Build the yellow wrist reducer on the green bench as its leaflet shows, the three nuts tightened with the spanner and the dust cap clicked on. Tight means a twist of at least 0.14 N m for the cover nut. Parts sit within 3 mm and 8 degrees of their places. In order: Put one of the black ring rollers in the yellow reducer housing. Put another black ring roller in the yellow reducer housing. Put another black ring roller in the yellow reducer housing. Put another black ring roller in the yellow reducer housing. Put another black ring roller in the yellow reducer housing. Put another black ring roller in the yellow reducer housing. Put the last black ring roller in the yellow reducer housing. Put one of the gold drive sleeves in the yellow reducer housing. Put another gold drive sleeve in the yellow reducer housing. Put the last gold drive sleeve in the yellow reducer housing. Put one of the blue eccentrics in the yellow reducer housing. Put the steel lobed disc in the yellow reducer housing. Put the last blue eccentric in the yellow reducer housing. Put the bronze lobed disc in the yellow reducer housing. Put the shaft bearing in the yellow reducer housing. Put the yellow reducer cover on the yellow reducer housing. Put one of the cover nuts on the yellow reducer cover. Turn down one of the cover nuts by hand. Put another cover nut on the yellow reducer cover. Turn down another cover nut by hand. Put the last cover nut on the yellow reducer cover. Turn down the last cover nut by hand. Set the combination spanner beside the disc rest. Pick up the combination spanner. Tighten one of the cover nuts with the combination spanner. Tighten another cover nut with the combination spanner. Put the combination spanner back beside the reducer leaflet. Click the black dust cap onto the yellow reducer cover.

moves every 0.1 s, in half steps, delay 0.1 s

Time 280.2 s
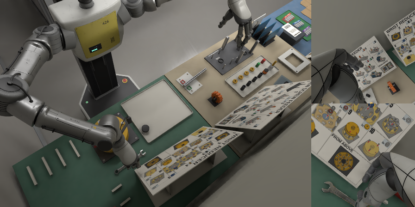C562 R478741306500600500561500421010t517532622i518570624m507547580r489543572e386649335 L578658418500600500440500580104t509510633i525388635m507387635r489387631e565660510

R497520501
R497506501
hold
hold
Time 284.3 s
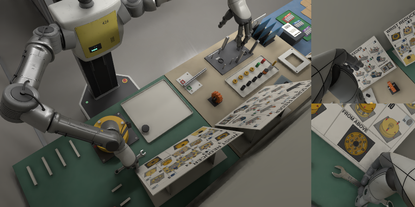C562 R477758308500600500561499421000t518539622i519563624m507548571r489544564e390657333 L578658418500600500440500580104t509510633i525388635m507387635r489387631e565660510

R497476501t500506498i501495497m500500499r500501499
R497464501
R494454499t500505499i501494497m500500498r500501498
R478454489
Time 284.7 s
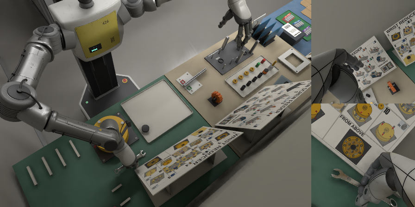C562 R477752308500600499561499421000t518541622i519563624m507548570r489545563e387653334 L578658418500600500440500580104t509510633i525388635m507387635r489387631e565660510

R464462478t500504499m500501498r500501498
R445480467
R434492458
R429498455
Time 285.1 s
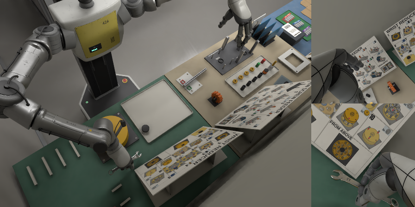C562 R468746303500600499561499421000t518541623i519563624m507549568r489546561e376651334 L578658418500600500440500580104t509510633i525388635m507387635r489387631e565660510

R430498453e450506502
R431498456
R431498456
R430498458
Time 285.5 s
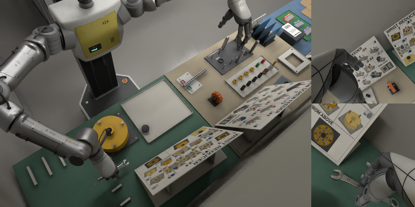C562 R456746294500600499561499421000t518541623i519563624m507549568r489546560e367652335 L578658418500600500440500580104t509510633i525388635m507387635r489387631e565660510

R427498463
R423498472t500505498
R422498483
R420498501500502500500
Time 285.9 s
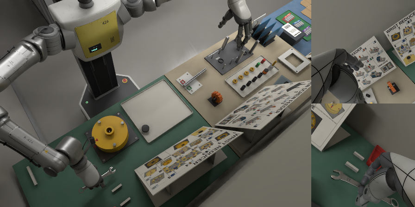C562 R441746286500600499561499421000t518541623i519563624m507549568r489546560e355655337 L578658418500600500440500580104t509510633i525388635m507387635r489387631e565660510

R421498518t500504498
R427498535502504501500e443490529
R433498548502504501500
R441498558502504501500
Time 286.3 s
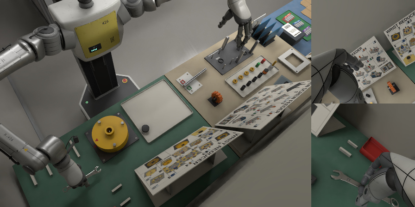C562 R423746289500600500560499420000t518540622i519563624m507549568r489546560e337653344 L578658418500600500440500580104t509510633i525388635m507387635r489387631e565660510

R445498565
R448496567502504501500
R450498568
R452498567502504501500t500505499
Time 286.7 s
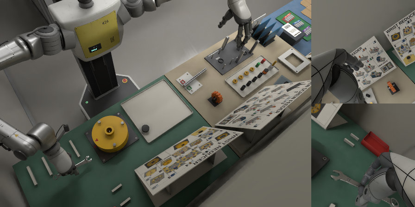C562 R413746300500600500558500418000t518540622i519563624m507549568r489546560e327654351 L578658418500600500440500580104t509510633i525388635m507387635r489387631e565660510

R453498565t500504499
R460502555502502501500t500504499
R468512546t500504498i501494496
R480524530502502501500t500505498
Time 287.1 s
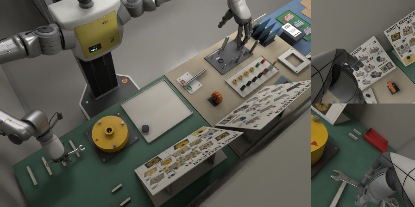C562 R402746314500600500556500417000t518540622i519563624m507549568r489546560e314655361 L578658418500600500440500580104t509510633i525388635m507387635r489387631e565660510

R487532518t500505498
R495532509t500505498i501494497
R500524504t500505498
R499518502t500505498
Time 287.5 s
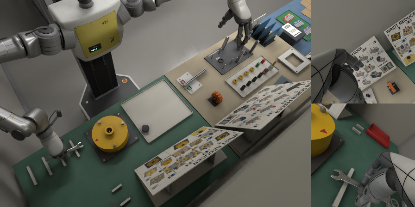C562 R400753317500600501556500417000t518540622i519563623m507549568r489546560e315656360 L578658418500600500440500580104t509510633i525388635m507387635r489387631e565660510

R499514502t500505498
R499508502t500505498
Rt500505498
Rt500506499
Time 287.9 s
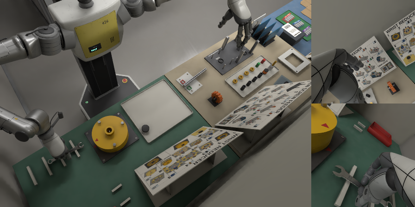C562 R400755317500600501556500417000t518539622i519562623m507549568r489546560e316657359 L578658418500600500440500580104t509510633i525388635m507387635r489387631e565660510

Rt500506499
R499498502t500506498
Rt500505498i501496499
Rt500505498m500499501r500500501
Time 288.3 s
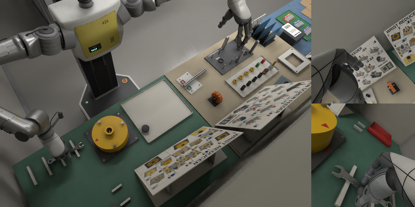C562 R400755317500600501556501417000t518539623i519562623m507549568r489546560e316657359 L578658418500600500440500580104t509510633i525388635m507387635r489387631e565660510

Rt500506498i501495498
R499498502t500506498
Rt500506498m500500499r500500499
Rt500506498
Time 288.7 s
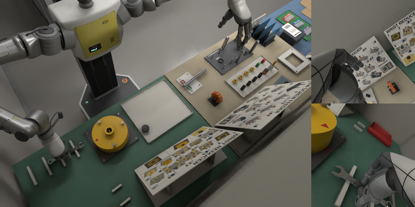C562 R400755317500600501555501417000t518539623i519563623m507548569r489546561e316657359 L578658418500600500440500580104t509510633i525388635m507387635r489387631e565660510

Rt500506498
Rt500506498
Rt500503499i500497499
Rt500499500i500501500
hold
Rt500499500
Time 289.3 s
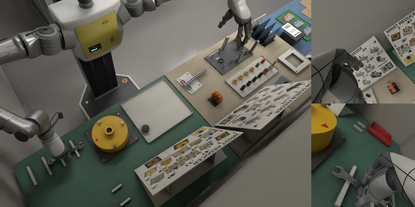C562 R400755317500600501556501417001t518539623i519563623m507548568r489546560e316657359 L578658418500600500440500580104t509510633i525388635m507387635r489387631e565660510

Rt500499500i500502500
Rt500498500i500502500
Rt499494500i499506500m500499504r500499503
Rt499491499i499508500m500499507r500499506
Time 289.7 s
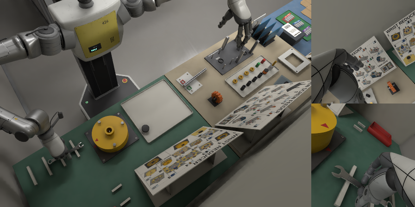C562 R400755317500600501556501417005t517536623i519566623m507548569r489546561e316657359 L578658418500600500440500580104t509510633i525388635m507387635r489387631e565660510

Ri499506500m500498508r500499506
Rm499500507r500499506
Rt500499500m499500505r500499505
Rm500501503r500499504
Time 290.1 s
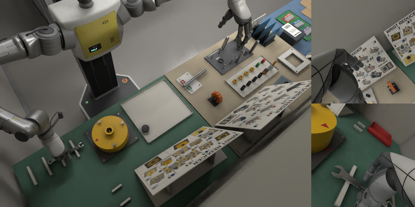C562 R400755317500600501556501417014t516529622i518572623m506547578r489544569e316657359 L578658418500600500440500580104t509510633i525388635m507387635r489387631e565660510

R501488503r500499502
R500470504
R499446502m500500501
R500424500i499500500
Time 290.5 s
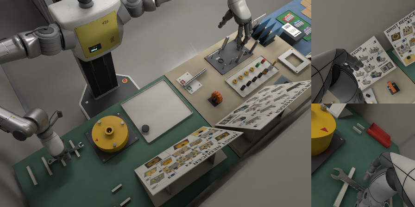C562 R400751317500600501555501417014t516529622i518572623m507547580r489543571e315656360 L578658418500600500440500580104t509510633i525388635m507387635r489387631e565660510

R505430491497502498500t500501500i500499500
R511454481491504495500t500504499i500496499m500500498r500500498
R510480480490504497500t500501500i500499500m499500500r500500501
Rt500503499i500497499m500500499r500500499
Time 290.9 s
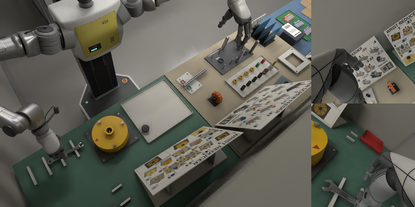C562 R401739314502600497554496416011t517531622i518570623m507547579r489543570e311656365 L578658418500600500440500580104t509510633i525388635m507387635r489387631e565660510

R501498498498500499500t500499501i500501501m500500501r500500501
hold
hold
Rt500498502i500502502m500500502
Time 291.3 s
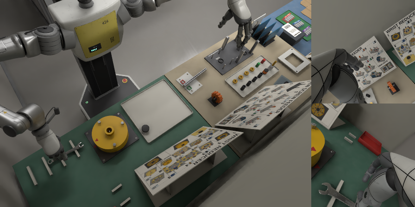C562 R402739313502600495554495416012t516531622i518571624m507547580r489543571e311655364 L578658418500600500440500580104t509510633i525388635m507387635r489387631e565660510

Rt498491507i499512509m499501514
Rt495477512i501526512m498512536
Rt494468509i504534508m498544549
Rt495470503m499557537
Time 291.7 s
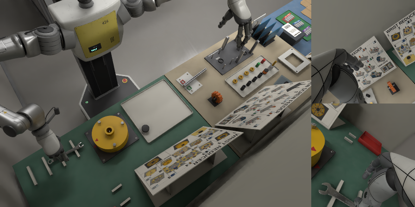C562 R402739313502600495554495416041t513515633i518593636m505552608r489543571e311655364 L578658418500600500440500580104t509510633i525388635m507387635r489387631e565660510

Ri506509499m502545516
Rt499492498i505504499m502521502
Rm502512500
hold
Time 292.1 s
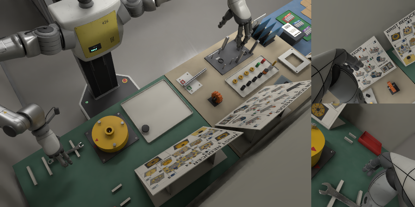C562 R402739313502600495554495416101t509491633i525611635m506606635r489543571e311655364 L578658418500600500440500580104t509510633i525388635m507387635r489387631e565660510

Rt500499500i500501500
Rt500501500i500499500m500499500
Rt501507501i500495501m500495500
Rt502510501i500492500m500492500
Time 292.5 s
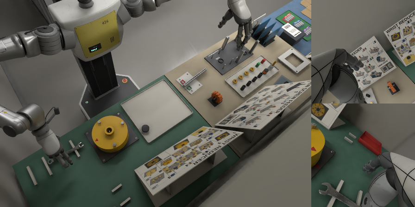C562 R402739313502600495554495416100t509493633i525607636m507610635r489543571e311655364 L578658418500600500440500580104t509510633i525388635m507387635r489387631e565660510

Rt502511500i500494499m500490500
Rt502510500i500495498m500489500
Rt502510500i500495499m500489500
Rt502510500i500493500m500489500
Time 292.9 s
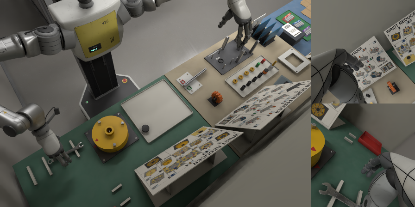C562 R402739313502600495554495416078t511505634i525600635m507598635r489543571e311655364 L578658418500600500440500580104t509510633i525388635m507387635r489387631e565660510

Rt502511500i500491500m500490500
Rt502511500i500490500m500490500
Rt502510500i500489500m500489500
Rt501509500i500489500m500489500
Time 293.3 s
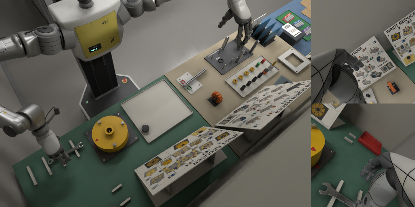C562 R402739313502600495554495416052t513518634i525589635m507585635r489543571e311655364 L578658418500600500440500580104t509510633i525388635m507387635r489387631e565660510

Rt501508500i500489500m500489500
Rt501508500i500489500m500495500
Rt500502500i500495500m500495500
Rt500502500i500495500
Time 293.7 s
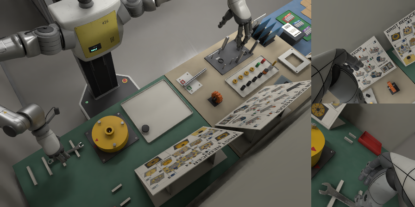C562 R402739313502600495554495416029t515529634i525574635m507573635r489543571e311655364 L578658418500600500440500580104t509510633i525388635m507387635r489387631e565660510

Ri500499500m500498500
Rt500506499i500496499m500497499r500500498
Rt500501500i500499500m500501500r500500501
Rt500502500i500498500m500499500r500500501
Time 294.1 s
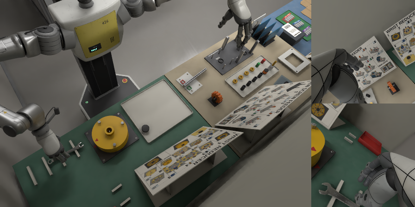C562 R402739313502600495554495416023t515532634i525571635m507570635r489543570e311655364 L578658418500600500440500580104t509510633i525388635m507387635r489387631e565660510

R497506505t500505499i500497499m500497499r500501498
R494520510500498500500t500499500i500501500m500501500r500501500
R491534515r500500501
R488540516500498500500i500502501m500502501
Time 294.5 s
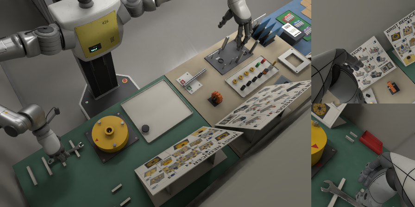C562 R401742315502600495554495416021t516533633i525570635m507570635r489544570e311656364 L578658418500600500440500580104t509510633i525388635m507387635r489387631e565660510

R490538513
R495534509
R498530503
R499528502
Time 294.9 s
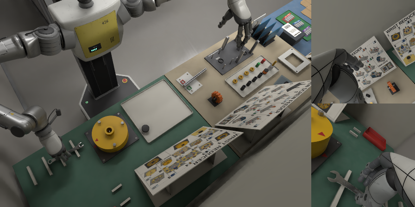C562 R400751317503600496555495417025t515530634i525571636m507571635r489544572e313657362 L578658418500600500440500580104t509510633i525388635m507387635r489387631e565660510

R499522502
R499516502
R499508502
hold
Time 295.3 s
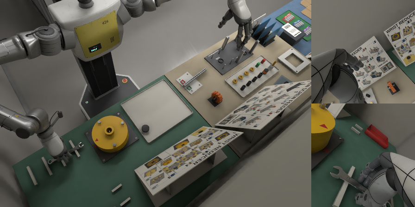C562 R399755316502600496555495417025t515530634i525571636m507571635r489544572e314657360 L578658418500600500440500580104t509510633i525388635m507387635r489387631e565660510

R499500502
Rt500500501
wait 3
Rt500499500
R502496501
R502492501499500497500t500502500i500498500m500498500
Rt501505500i500495500m500495500
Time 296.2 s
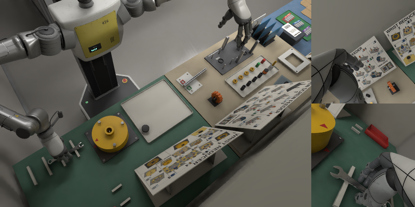C562 R400755316502600496555495416025t515530634i525571636m507571635r489544572e315657360 L578658418500600500440500580104t509510633i525388635m507387635r489387631e565660510

R499494502t501505500i500495500m500495500
Rt501505500i500494500m500495500
Rt501505500i500494500m500495500
R499498502t501505500i500494500m500495500
